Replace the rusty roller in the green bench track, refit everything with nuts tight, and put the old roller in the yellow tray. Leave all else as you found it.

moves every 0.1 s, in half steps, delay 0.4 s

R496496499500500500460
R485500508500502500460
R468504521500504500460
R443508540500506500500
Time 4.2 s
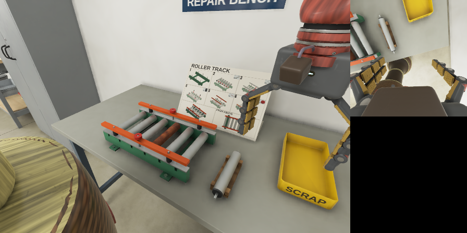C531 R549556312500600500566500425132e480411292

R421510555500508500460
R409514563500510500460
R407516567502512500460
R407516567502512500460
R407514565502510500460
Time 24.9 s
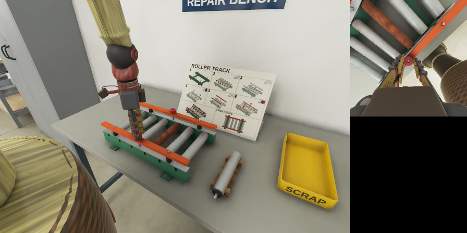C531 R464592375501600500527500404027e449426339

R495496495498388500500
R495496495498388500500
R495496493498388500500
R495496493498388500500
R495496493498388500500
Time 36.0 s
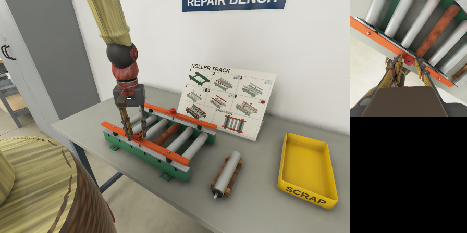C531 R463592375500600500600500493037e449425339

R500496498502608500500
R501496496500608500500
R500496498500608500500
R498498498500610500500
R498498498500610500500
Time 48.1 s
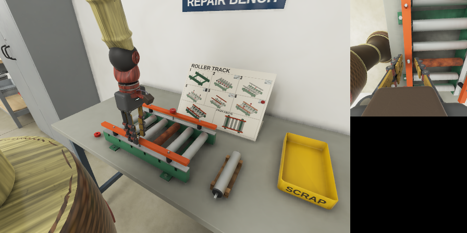C531 R463595376500600500557500582036e450428341

hold
hold
hold
hold
hold
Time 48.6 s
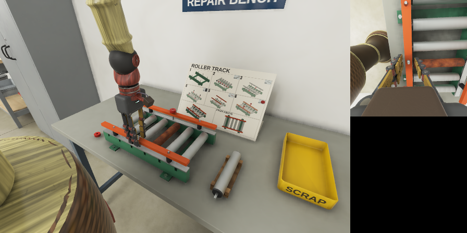C531 R464597375500600500557500582036e451429342

hold
hold
R498496498502500500492
hold
hold
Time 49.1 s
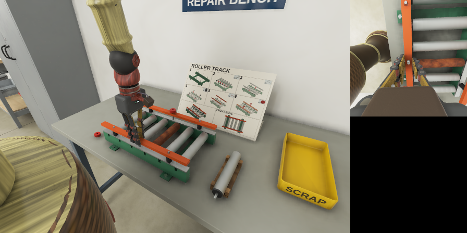C531 R464597375500600500557500582022e451429342

hold
hold
hold
R500484498
R500468498
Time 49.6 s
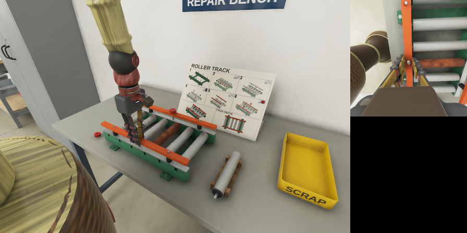C531 R463597375500600500557499582021e451429342

R500456498
R501452496
R501460496
R500472498
hold
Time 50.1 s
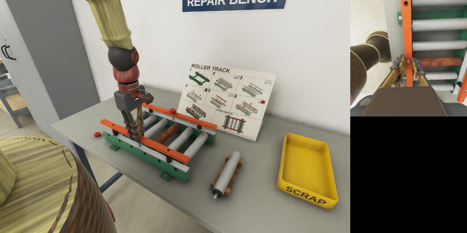C531 R464592375500600501557499582021e450425338

R500494498
hold
hold
R488496510500508500500
R473496528500518500500
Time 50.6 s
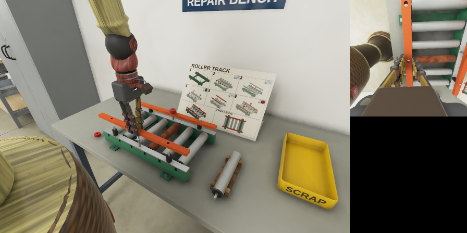C531 R464586375500600501557499582021e448421335

R458496548500526500500
R450496561500534500500
R445496566500538500500
R445496566502538502500
R446496564502538502500
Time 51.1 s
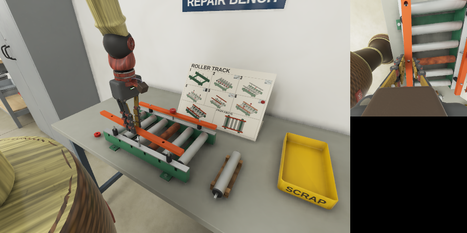C531 R460586380500600500564500577021e447422337

R446496564502538502500
R443496566502538500500
R443496566502538500500
R445494568502538500500
R445496566502540502500
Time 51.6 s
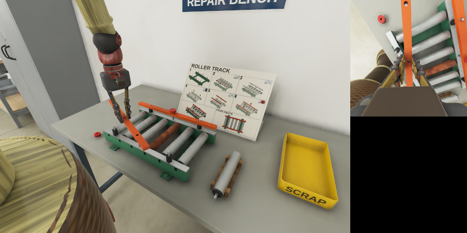C531 R446586398501600499587500550021e438426345

R445496566502538502500
R446496564502538502500
R445494566502538500500
R443494566502538500500
R443496566502538500500
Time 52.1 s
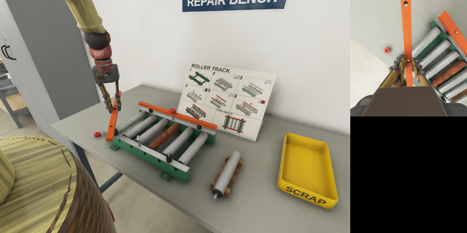C531 R431586418501600499599500515021e429432354

R445496566502538500500
R445496566502538500500
R446496564502538502500
R446504562502538502500
R450516559502534500500
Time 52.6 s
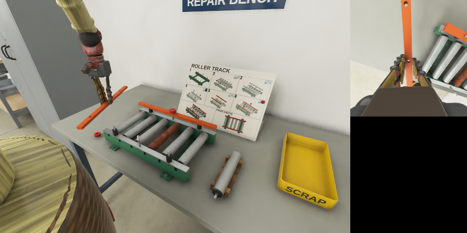C531 R416586436501600499598499479021e421440363

R463550545502526500500
R476582527504516501500
R491600509504508501500
R498594500
R501576496
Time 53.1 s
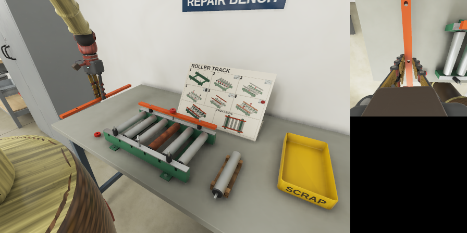C531 R402589455500600499585499448021e414453372

R501554494
R501532494
R501520496
R500506498
hold
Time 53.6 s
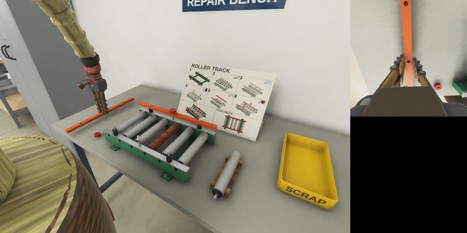C531 R400613458500600499582500443021e411472379

hold
hold
hold
R501496496500500500514
hold
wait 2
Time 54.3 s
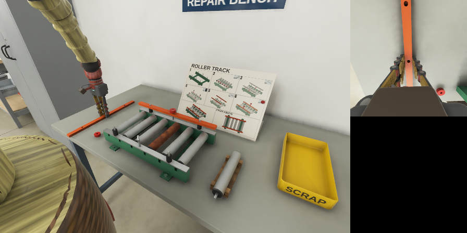C531 R400618457500600500582500443021e411476380

hold
hold
R500484498
R500462498
R500432498
R499404496
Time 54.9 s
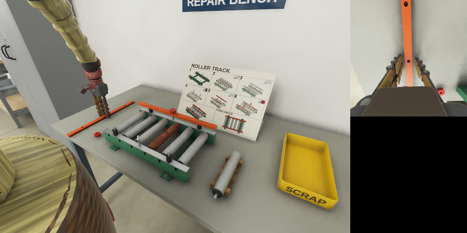C531 R400618457500600500582500443035e411476380

R504390490500498500500
R511390479498496500500
R525412455498490500500
R539444429498484500500
R551474409498480500500
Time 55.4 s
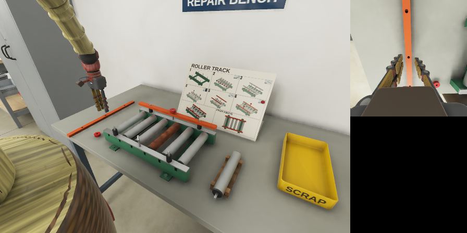C531 R400606457500600500582500443035e411466378

R556488401498476500500
R556494399498476500500
R556496399498476500500
R556498401500476498500
R558498400500476498500
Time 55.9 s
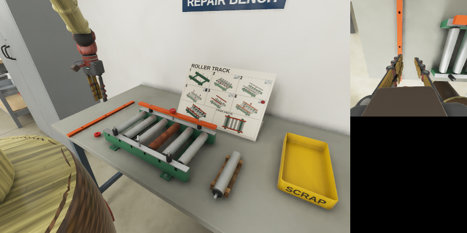C531 R408587443500600501588501453035e416445367

R556496399498476500500
R556496401498476500500
R550506411498480498500
R540520427498484498500
R526538451498488500500
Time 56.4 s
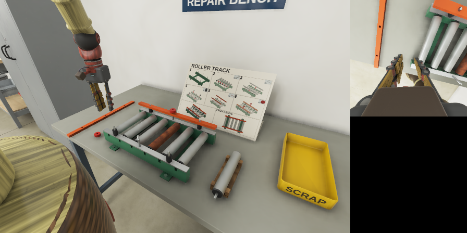C531 R423587417500600501597500474035e424432354

R514554478498494500500
R504556490
R500544498
R499526496
hold
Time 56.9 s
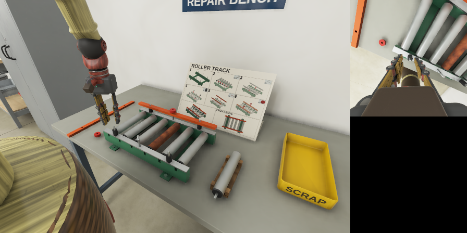C531 R434591396500600501600501491035e431429348

hold
hold
R500498498500500500478
hold
hold
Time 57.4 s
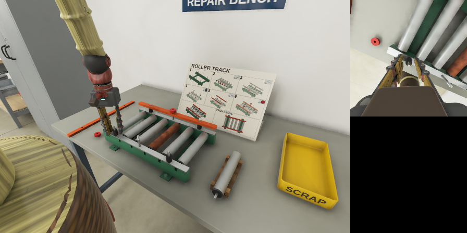C531 R435602395500600500600500492035e432436354

hold
hold
hold
hold
hold
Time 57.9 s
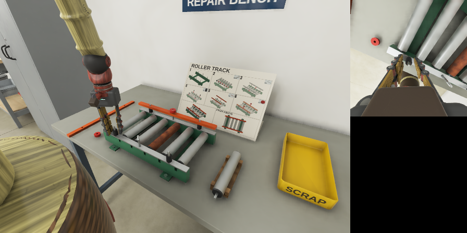C531 R435602395500600500600500492031e432436354

R498496498500500500495
hold
hold
hold
hold
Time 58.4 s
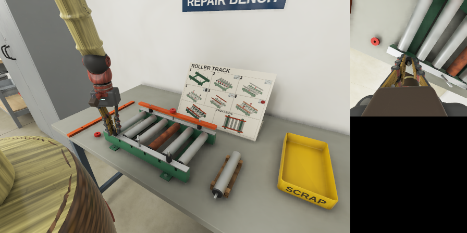C531 R435602395500600500600500492018e432436354

hold
R500474498
R500452498
R498434498
R499432496
R498442498
R500456498
R500476498500500500500
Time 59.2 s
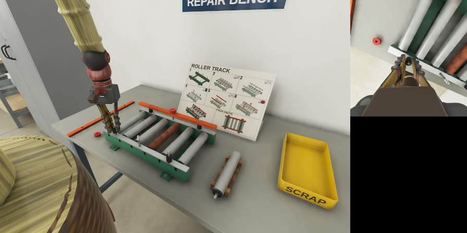C531 R435597395500600500600500492017e432433351

hold
R500498498
hold
R498496500
R490496513
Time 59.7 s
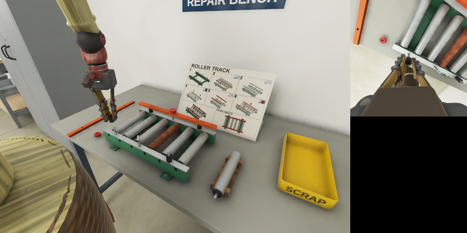C531 R435585395500600500600500492017e431424344

R479496531
R463496557
R452498576
R445498583
R447500581
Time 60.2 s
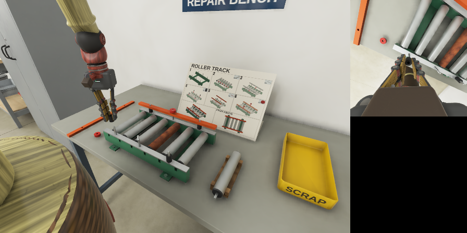C531 R434585397500600500600500492017e431425344

R452516574
R458538562
R474568538
R487586518
R496592501
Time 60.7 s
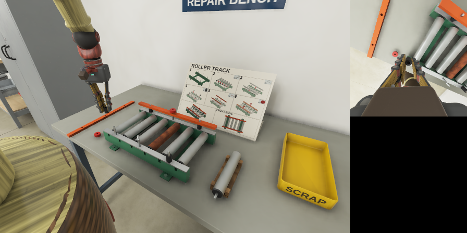C531 R422585417501600499600499492017e424432354

R500582498
R503564494
R503544494
R501526496
R501516496
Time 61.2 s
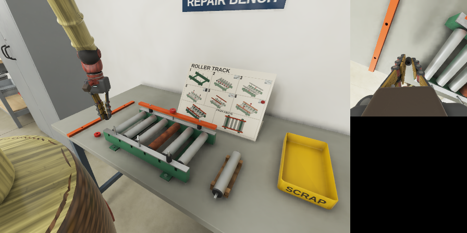C531 R415604427500600499600500492017e420449366

R501508496
hold
hold
hold
hold
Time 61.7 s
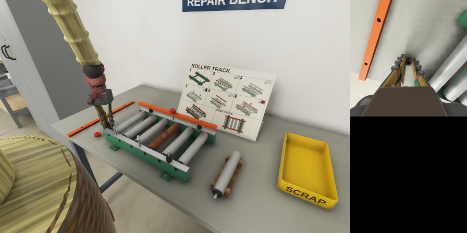C531 R416616427500600500600500492017e419458371

R500496498500500500516
hold
hold
hold
hold
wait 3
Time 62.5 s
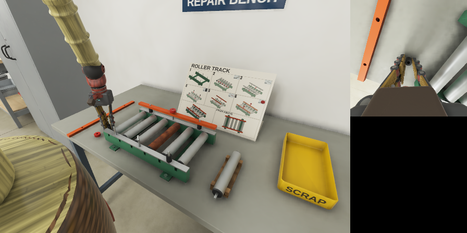C531 R416617427500600500600500492023e419458371

R499484496
R499462496
R500434498
R501408496
R507394491
R517396480500496500500
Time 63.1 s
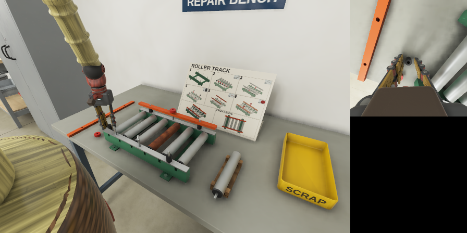C531 R416616427500600500600500492034e419458370

R536418463498492500500
R559448444498488500500
R576476429498486500500
R583490424498486500500
R583496424498484500500
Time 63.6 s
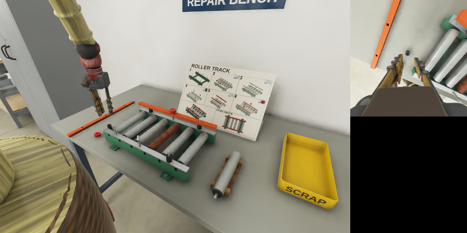C531 R417593425500600501600500493034e421440361

R581498421498484498500
R581498421498484498500
R581498423498484498500
R583498424500484500500
R583496424500484500500
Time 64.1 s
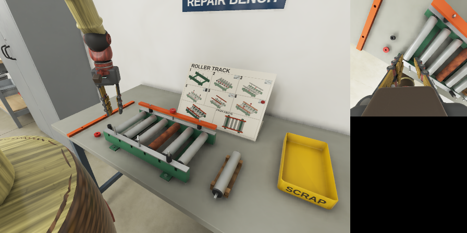C531 R436586408499600501600501506034e432429350

R583498422498484498500
R583498422498484498500
R581498423498484498500
R581496423498484498500
R581498421498484498500
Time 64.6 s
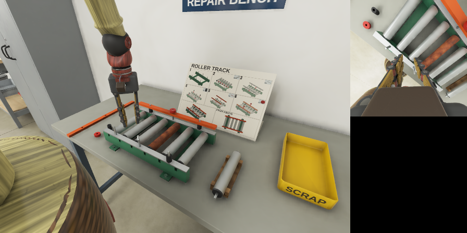C531 R458586388499600501598501520034e445424340

R583496424500486498500
R574506430498486498500
R559520446498488498500
R538540465
R517556482498498498500
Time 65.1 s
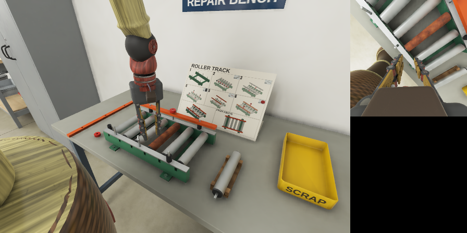C531 R479586367499600501594501535034e458422330

R503556494
R498544498
R498526498
R501510496
hold
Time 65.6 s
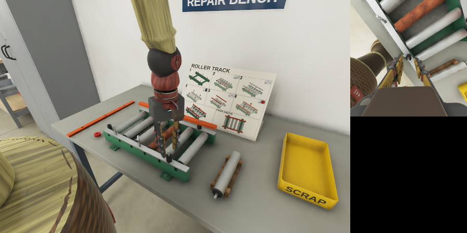C531 R492594355499600500591501542034e469427328

hold
R500496498500500498480
hold
hold
hold
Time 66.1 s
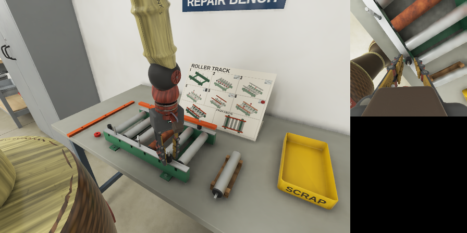C531 R492602355500600500591500542034e472433331

hold
hold
hold
hold
R498498498502500500495
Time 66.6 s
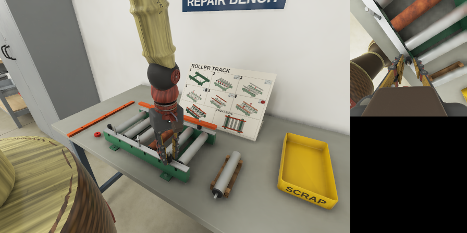C531 R492601355501600500591500542026e472433331

hold
hold
hold
hold
hold
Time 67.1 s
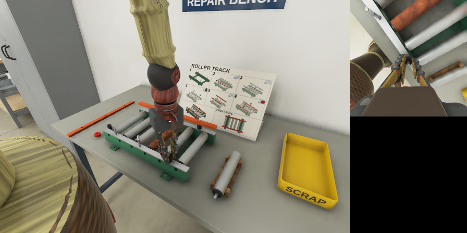C531 R492601356501600500591499542018e472433331

hold
R501482496
R501468496
R500454498
R498448498
R500446498
R500450498
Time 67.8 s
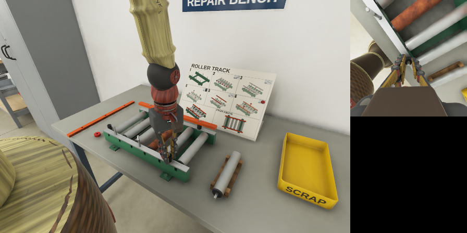C531 R492600355501600501591499542017e471432331

R502460498
R500472498
R500484498
hold
hold
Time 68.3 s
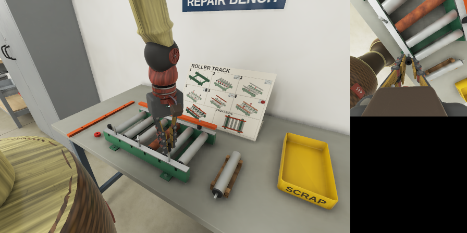C531 R492587355501600501591499542017e465421323

hold
R486498512
R471498532
R453496555
R440496572
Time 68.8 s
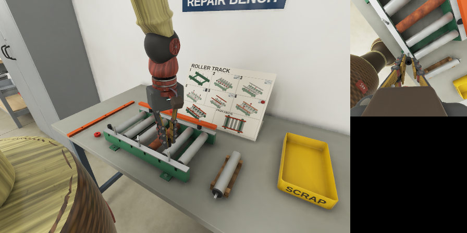C531 R492584356500600501591499542017e464420322

R433496579
R433498581
R433498579
R433496579
R433496581502500502500
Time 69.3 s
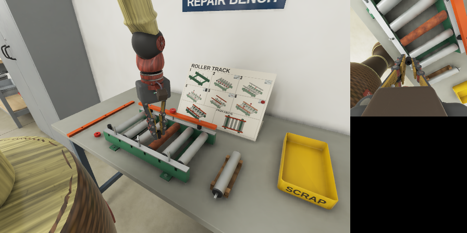C531 R482584369501600500591499542017e459421329

R433496581
R433496581
R433496581
R433496581
R433496581
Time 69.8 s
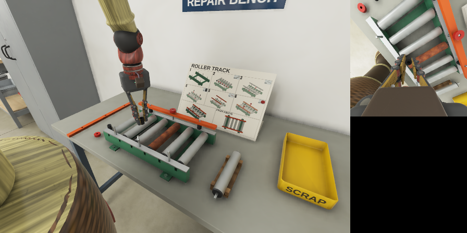C531 R462585394501600500591499542017e446425342

R433496581
R433498579
R435496579
R435498579
R438512575
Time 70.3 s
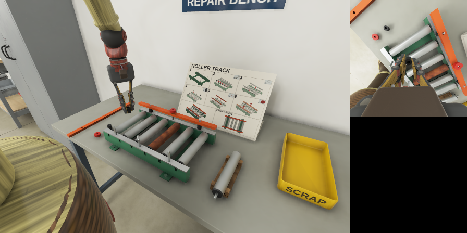C531 R446585414501600500591499542017e438430351

R446534564
R463564543
R481586521
R495594505
R501586496
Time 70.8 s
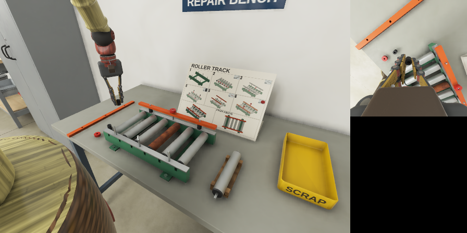C531 R429587436501600499591500542017e428440362

R503568494
R503548494
R501530496
R501518496
R501506496
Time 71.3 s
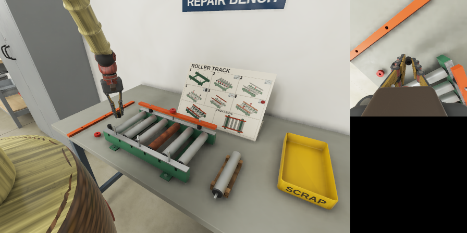C531 R425610441500600500591500542017e425458373

hold
hold
R500496498500500500516
hold
hold
